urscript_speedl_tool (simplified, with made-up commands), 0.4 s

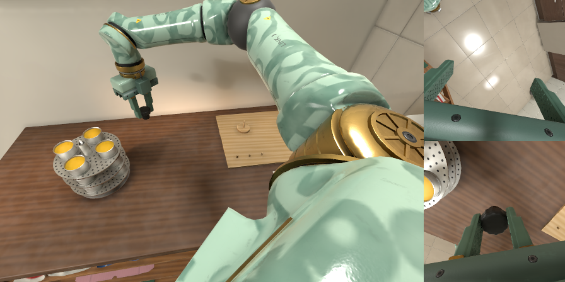R -204 363 483, 0 100 0, 62 0 78, 33. L -373 287 -63, -13 86 -50, -56 -48 -68, 110. Base. Head -53 46. Camera 614, 0 72 70, 100 0 0

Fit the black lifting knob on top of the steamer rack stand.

right: speedl(in_tool([-0.001, 0.002, 0.000, 0.00, 0.00, 0.00]), a=5)
right: rq_move(199)
left: speedl(in_tool([0.002, -0.002, -0.001, 0.00, 0.00, 0.00]), a=5)
left: rq_move(0)
set_base([0.033, 0.031, 0.152])
set_head([0.00, 0.00])
